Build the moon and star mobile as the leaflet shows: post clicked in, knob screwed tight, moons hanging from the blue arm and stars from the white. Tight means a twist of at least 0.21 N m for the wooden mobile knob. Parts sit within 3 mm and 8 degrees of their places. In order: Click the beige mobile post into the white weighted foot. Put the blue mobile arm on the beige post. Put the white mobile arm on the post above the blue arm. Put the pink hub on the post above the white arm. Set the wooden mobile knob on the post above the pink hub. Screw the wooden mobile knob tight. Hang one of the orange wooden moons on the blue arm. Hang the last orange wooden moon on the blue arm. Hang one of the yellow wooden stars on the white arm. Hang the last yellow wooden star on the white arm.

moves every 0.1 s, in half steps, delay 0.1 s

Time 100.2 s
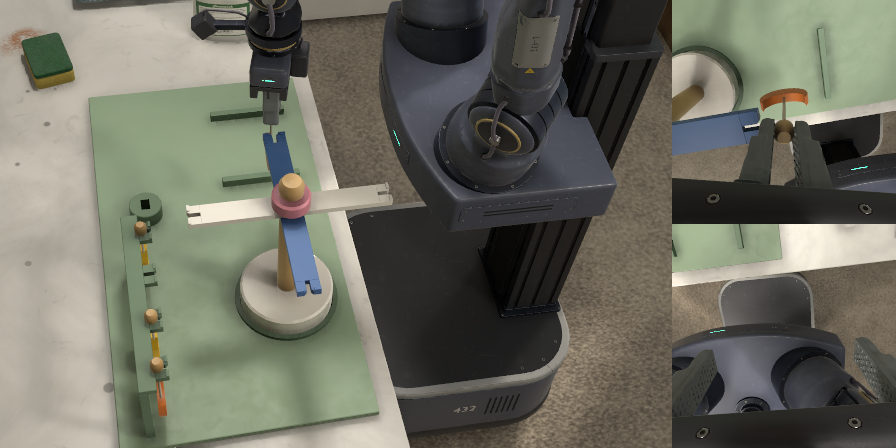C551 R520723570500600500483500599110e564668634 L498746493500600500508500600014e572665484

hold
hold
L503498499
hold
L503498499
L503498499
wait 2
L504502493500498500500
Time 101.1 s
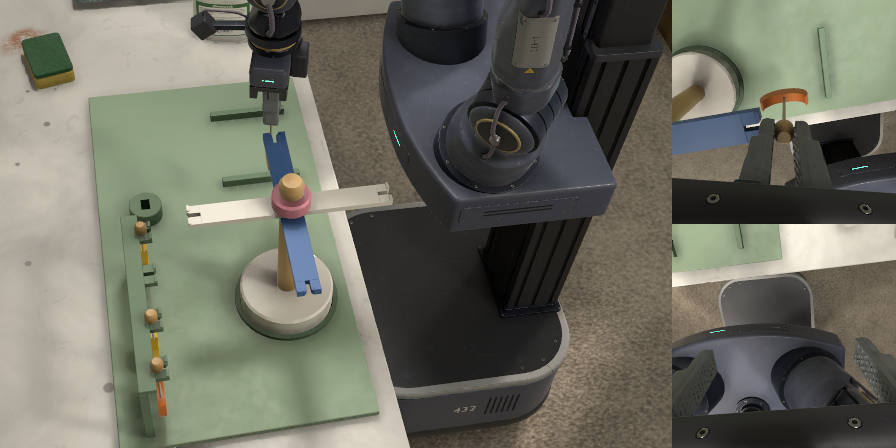C551 R520723570500600500483500599110e564668635 L498746492500600500508500600014e572665484

L506504483502496501500
L505504475502496501500
L507504474500496500500
L507504474
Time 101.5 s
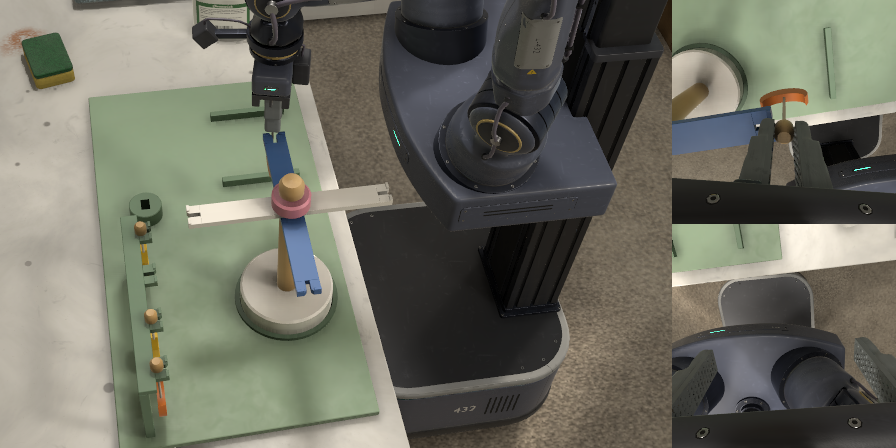C551 R520723570500600500483500599110e564668635 L498747488500600501506499600014e573665482

L507504476
L507504485
L504504493
hold
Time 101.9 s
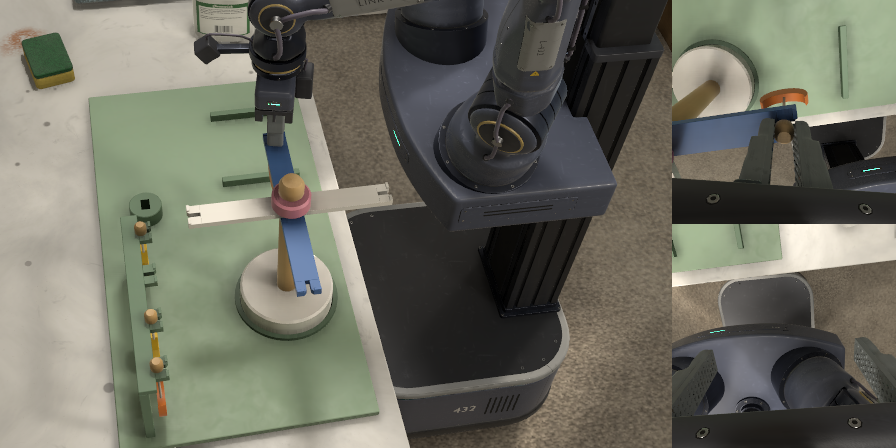C551 R520723570500600500483500599110e564668635 L499748484500600501505499600014e574665482

hold
L502500501
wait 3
L502498501500500500524
hold
hold
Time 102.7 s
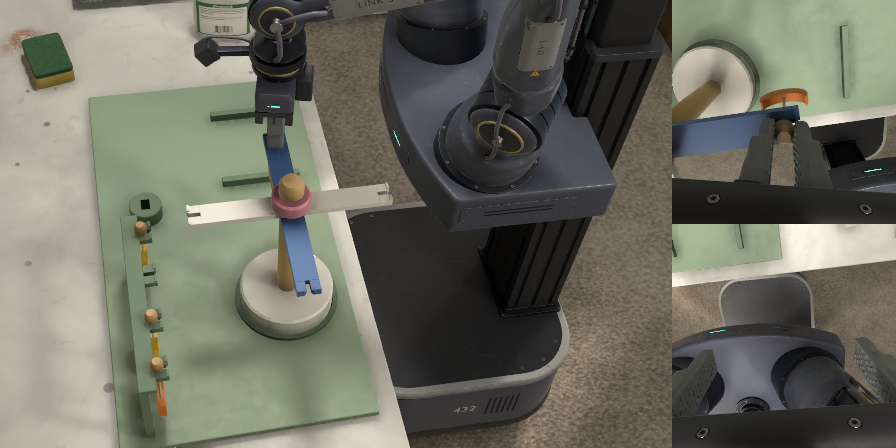C551 R520723570500600500483500599110e564668635 L499748484501600500505500600014e573665482

hold
L503500499
hold
L503492499
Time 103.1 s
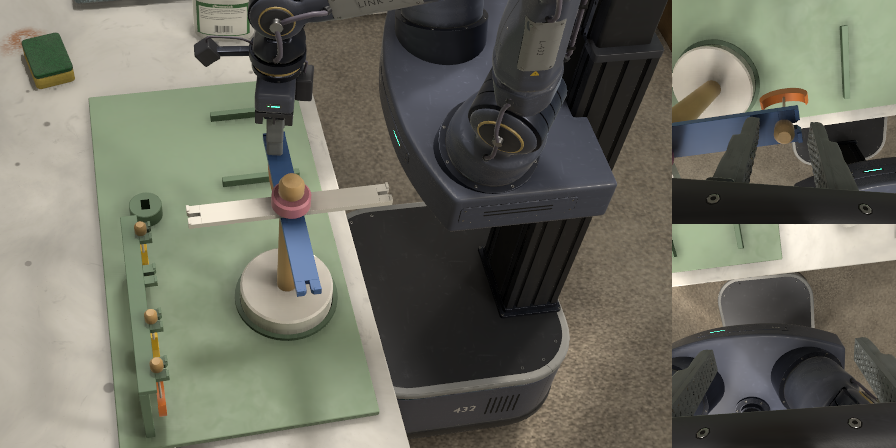C551 R520723570500600500483500599110e564668635 L499749484501600500505500600038e573665482

L502478501
L496462491
L485448470
L474446447500494500500
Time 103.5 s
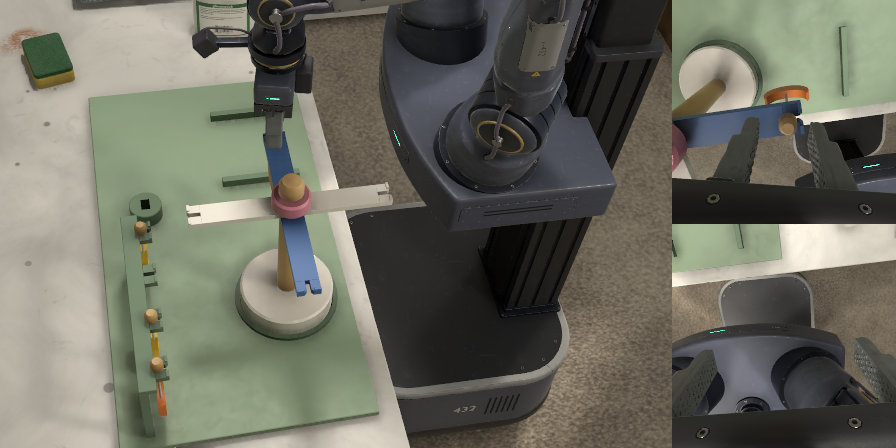C551 R520723570500600500483500599110e564668635 L498741481500600500505500600038e574665481

L466454428500484500500
L464468416500472500500
L463482406500462500500e446508512
L464500404500456500500
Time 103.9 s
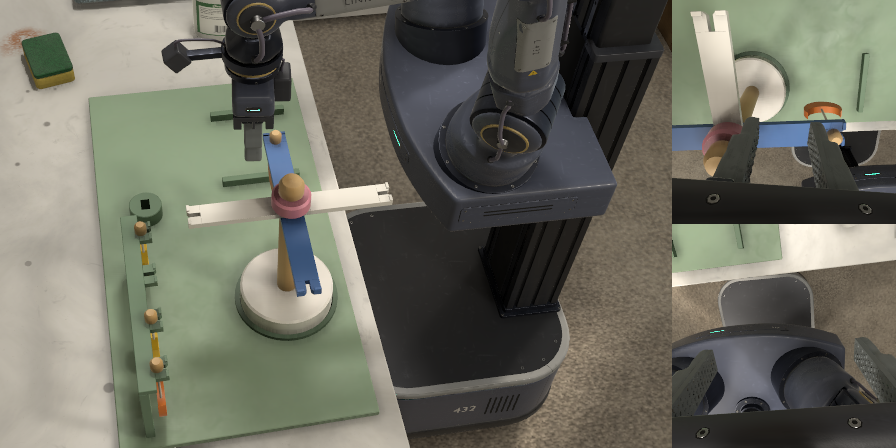C551 R520723570500600500483500599110e564668635 L490734464501600501486499599038e565666483

L463514406499454502500
L464526408497454501500
L464536408497452501500
L465540414499456502500
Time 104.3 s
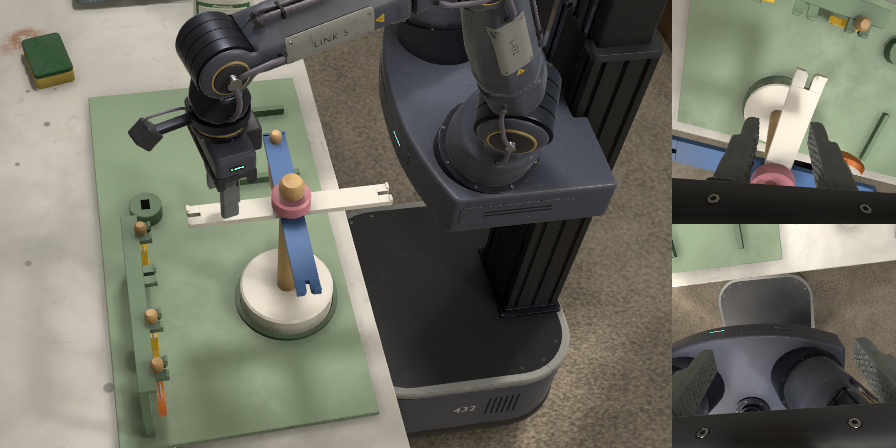C551 R520723570500600500483500599110e564668635 L482739444501600500453500588038e550672481

L464544416499458502500
L463546417499468502500
L462550416500484500500
L462550419
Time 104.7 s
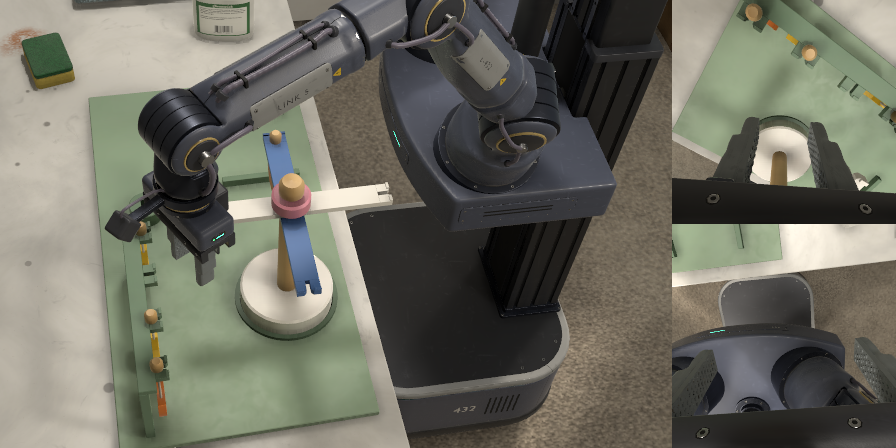C551 R520723570500600500483500599110e564668635 L474749425501600501434500575038e534684474

L461552421499500502500
L467546431
L475536448
L484520469
